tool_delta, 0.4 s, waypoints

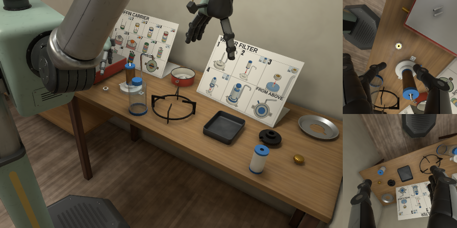R 127 319 760, 0 100 0, -64 0 77, 126, tips 0 -75 145, 23 74 147, 0 74 147, -23 74 147. L -285 625 1207, 1 100 0, 23 -1 97, 60, tips 0 40 145, 23 -101 130, 0 -38 147, -23 -101 130. Base. Camera 1550, 2 60 80, 100 -4 0

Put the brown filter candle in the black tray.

R499499501500500500500 L423532471500501532502t500501500i500500500m500499500r500499499 B500500500
